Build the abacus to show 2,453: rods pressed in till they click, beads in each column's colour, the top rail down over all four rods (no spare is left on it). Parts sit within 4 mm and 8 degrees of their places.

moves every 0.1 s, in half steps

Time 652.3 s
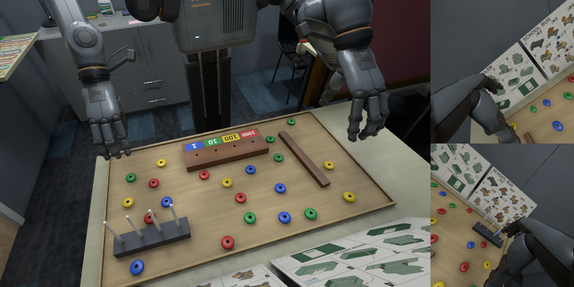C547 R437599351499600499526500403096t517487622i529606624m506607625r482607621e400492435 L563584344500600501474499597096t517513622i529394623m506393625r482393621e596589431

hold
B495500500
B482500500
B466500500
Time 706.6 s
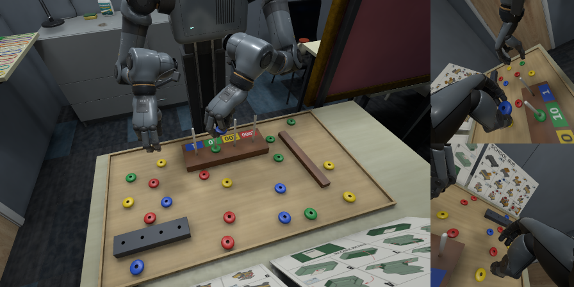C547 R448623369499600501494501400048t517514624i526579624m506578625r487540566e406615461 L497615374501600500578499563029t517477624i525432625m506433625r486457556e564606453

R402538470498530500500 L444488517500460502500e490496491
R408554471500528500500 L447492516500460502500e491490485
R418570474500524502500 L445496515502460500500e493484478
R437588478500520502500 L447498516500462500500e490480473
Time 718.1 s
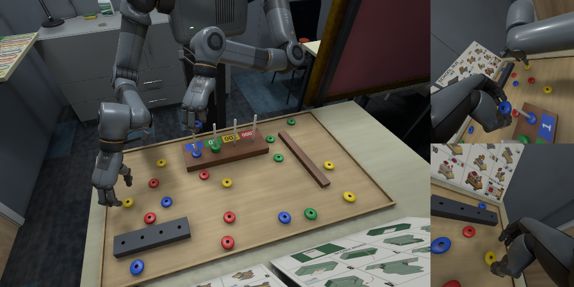C547 R426645337500600502468501405047t517515624i526578624m506578625r487540566e409613445 L479613379501600500536499593029t517476624i526431624m506431624r487458557e562598443

R500552500 L479498511e501484486
R503524503
hold
L500500500
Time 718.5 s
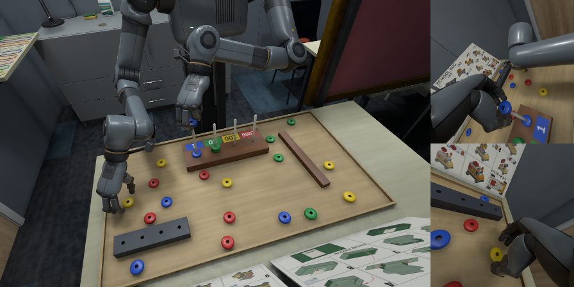C547 R425652337499600501467500405047t517515624i526578624m506578625r487540566e410613446 L477613380501600500537499593029t517476624i526431624m506431624r487458557e562596442

hold
hold
R501510502t500502500m500498500 L502508500
R501518504t500506500i500496501m500495500 L502516500
R501518502m500495500 L502522500
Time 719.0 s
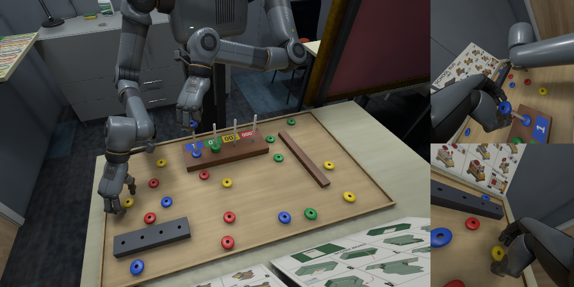C547 R426654337499600501468500405044t517517624i526578625m506577625r487540566e410614447 L477615380501600500537499593029t517476624i526431624m506431624r487458557e562597442

R502514500t500506500i500495500m500495500 L500526500
R502508500t500505500i499493500m500495500 L500536500
Rt500505500i499493500m500495500 L500550500
Rt500505500m500495500 L502568499
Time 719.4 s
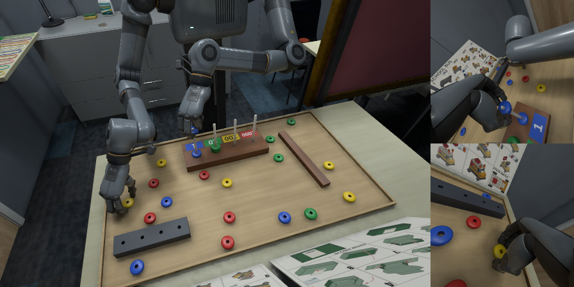C547 R426655337499600500468500405032t517522624i526572625m506571625r487540566e411614447 L477623380501600500537499593029t517476624i526431624m506431624r487458557e563599445

Rt500501499i499492499m500499499 L502582500
R500504502i499491499m500500499 L502574500
Rt500505499i500496499m500498499 L500558500
Rt501511498i500495498m500495499r500500499 L500532500
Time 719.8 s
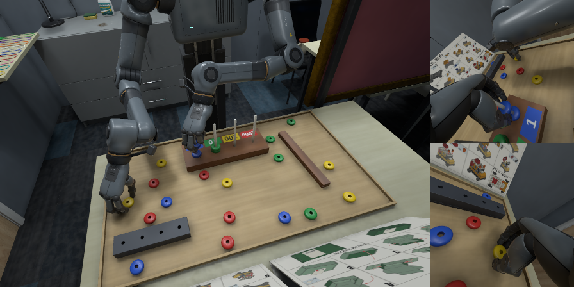C547 R426655337499600500468500405031t516522624i525568626m506570624r487540566e411614447 L477638380501600500537499593029t517476624i526431624m506431624r487458557e563603449

Rt501516497i500494498m500493499r500500497
Ri499492498 L500500500
Rm500494498r500500497
Rt502514497r500500497
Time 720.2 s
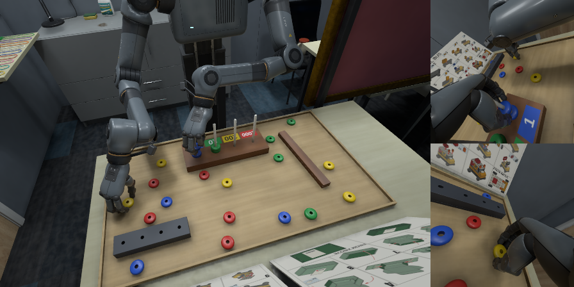C547 R426655337499600500468500405028t516524624i526569625m506569625r487540564e411614447 L477640380501600500537499593029t517476624i526431624m506431624r487458557e563603450

Le484520517
Rr500500497 Le459542539
Le445548554
Rr500500497 Le439542557
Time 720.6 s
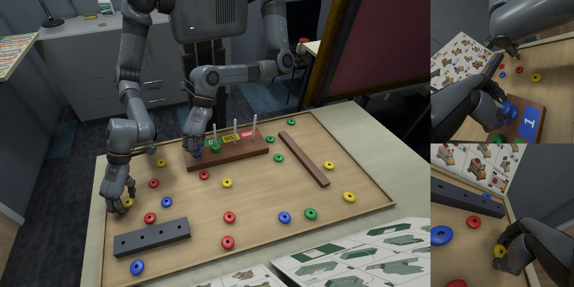C547 R426655337499600500468500405028t517524624i525569625m506569624r487540560e410614447 L477639380500600501537499593029t517476624i526431624m506431624r487458557e556610457

L500502500e433536556
L500502500499500498500e429528553
Rr500501499 L502502500e435520548
Le460510527
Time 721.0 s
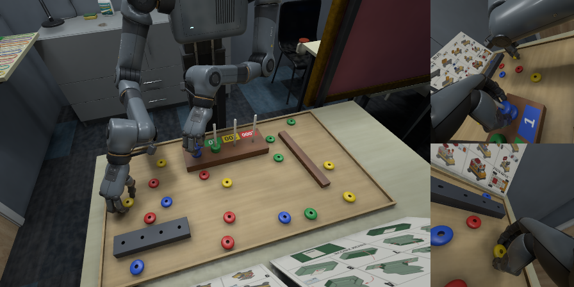C547 R426655337499600500468500405028t517524624i525569625m506569624r487540558e410614447 L477640380501600500537499593029t517476624i526431624m506431624r487458557e541617468

hold
Rm500494498r500501499
hold
hold
